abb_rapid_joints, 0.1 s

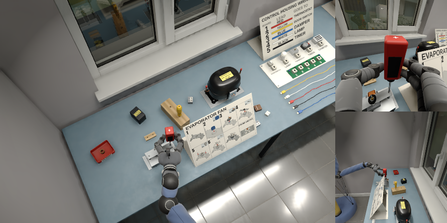R joints -4 -4 48 116 45 -34 75, 346 -870 236, 6 -95 -32, -100 -7 0, 35, tips 0 -27 175, 15 31 179, -15 31 179. Torso joints 940. Base. Camera 272 -321 1642, 6 -44 -89, -100 -4 -4
MoveAbsJ [-3.6,-3.8,47.7,116.1,45.1,-34.2,74.6], vmax, fine, tool0;
g_MoveTo 35.2;
Set_thumb [0.0,-26.6,174.7];
Set_index [15.2,30.8,178.8];
Set_middle [-15.2,31.3,178.7];
Set_torso [940.4];
Set_base [0.0,0.0,0.0];

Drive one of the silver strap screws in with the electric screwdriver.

MoveAbsJ [-2.8,-3.4,47.2,117.7,47.6,-35.6,72.0], vmax, fine, tool0;
g_MoveTo 20.6;
Set_thumb [0.0,0.1,164.0];
Set_index [15.2,3.5,168.7];
Set_middle [-15.2,4.2,168.6];
